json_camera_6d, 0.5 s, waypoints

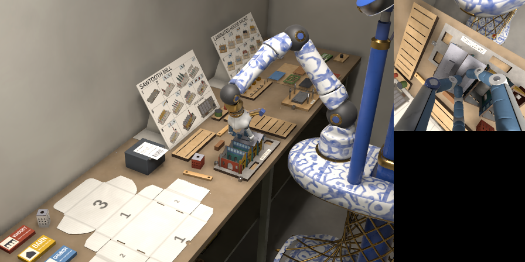R 193 16 2033, 29 59 76, -44 78 -44, 16, tips 0 -3 143, 21 11 145, -19 9 145. Base. Camera 1180, -1 -85 -53
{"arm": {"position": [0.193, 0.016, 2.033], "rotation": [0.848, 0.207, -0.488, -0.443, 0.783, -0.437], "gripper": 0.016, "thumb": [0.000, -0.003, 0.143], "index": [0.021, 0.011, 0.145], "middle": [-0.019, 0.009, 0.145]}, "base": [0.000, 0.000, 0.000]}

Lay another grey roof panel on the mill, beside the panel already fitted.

{"arm": {"position": [0.191, 0.022, 2.037], "rotation": [0.859, 0.226, -0.460, -0.440, 0.785, -0.437], "gripper": 0.001, "thumb": [0.000, 0.000, 0.141], "index": [0.009, 0.007, 0.140], "middle": [-0.006, 0.007, 0.140]}, "base": [0.000, 0.000, 0.000]}
